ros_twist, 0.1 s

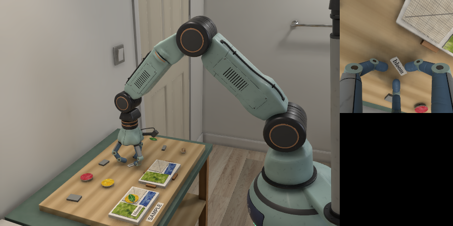R 434 -242 32, 1 0 -100, 52 85 0, 40, tips 0 -28 133, 24 14 133, -24 14 133. Base. Camera 390 850 683, -9 -92 -39, -99 11 -3

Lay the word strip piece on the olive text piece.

twist: {linear: {x: 0.001, y: -0.002, z: -0.026}, angular: {x: 0.00, y: 0.00, z: 0.00}}
gripper: {position: 0.040}
thumb: {thumb_x: 0.000, thumb_y: 0.000, thumb_z: 0.000}
index: {index_x: 0.000, index_y: 0.000, index_z: 0.000}
middle: {middle_x: 0.000, middle_y: 0.000, middle_z: 0.000}
cmd_vel: {linear: {x: 0.000, y: 0.000}, angular: {z: 0.00}}
